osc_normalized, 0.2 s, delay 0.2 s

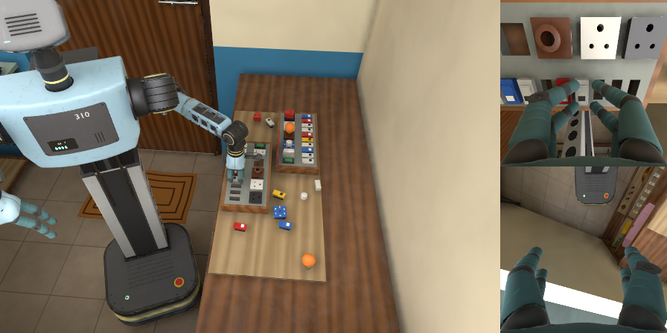R 380 -131 426, 0 0 -100, 0 100 0, 112, tips 19 -66 131, 19 66 131, -19 66 131, -19 -66 131. L 92 440 78, 0 0 -100, 92 -39 0, 16, tips 19 19 132, 19 -13 131, -19 -14 131, -19 18 132. Base. Camera 925 227 1132, -62 20 -76, 30 95 0

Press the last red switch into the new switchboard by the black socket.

[-0.001, -0.002, 0.000, 0.000, 0.000, 0.000, -1.00, 0.000, 0.000, 0.000, 0.000, 0.000, 0.000, 0.000, 0.000, 0.000, 0.000, 0.000, 0.000, 0.300, -0.029, 0.024, 0.003, -0.006, -0.054, 0.32, 0.000, 0.000, 0.000, 0.000, 0.083, -0.004, 0.000, 0.072, -0.006, 0.000, 0.000, 0.000, 0.000, 0.000, 0.000]
